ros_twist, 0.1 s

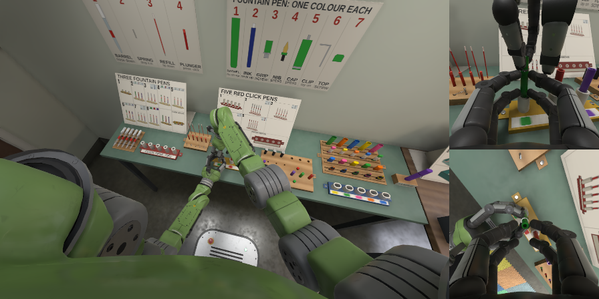R 516 120 102, 0 0 -100, 88 -48 0, 18, tips 18 -17 147, 18 17 146, -18 17 146, -18 -17 147. L 518 136 54, 99 -15 -2, -15 -99 0, 9, tips 18 13 146, 18 -12 146, -18 -12 146, -18 12 146. Base. Camera 99 16 836, 51 11 -86, 22 -98 0

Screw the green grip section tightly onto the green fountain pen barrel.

right_twist: {linear: {x: 0.000, y: 0.000, z: 0.000}, angular: {x: 0.00, y: 0.00, z: 0.00}}
right_gripper: {position: 0.019}
right_thumb: {thumb_x: 0.000, thumb_y: 0.000, thumb_z: 0.000}
right_index: {index_x: 0.000, index_y: 0.000, index_z: 0.000}
right_middle: {middle_x: 0.000, middle_y: 0.000, middle_z: 0.000}
right_ring: {ring_x: 0.000, ring_y: 0.000, ring_z: 0.000}
left_twist: {linear: {x: 0.000, y: 0.000, z: 0.000}, angular: {x: 0.00, y: 0.00, z: 0.00}}
left_gripper: {position: 0.000}
left_thumb: {thumb_x: 0.000, thumb_y: -0.010, thumb_z: 0.000}
left_index: {index_x: 0.000, index_y: 0.010, index_z: -0.010}
left_middle: {middle_x: 0.000, middle_y: 0.010, middle_z: -0.010}
left_ring: {ring_x: 0.000, ring_y: -0.010, ring_z: 0.000}
cmd_vel: {linear: {x: 0.000, y: 0.000}, angular: {z: 0.00}}
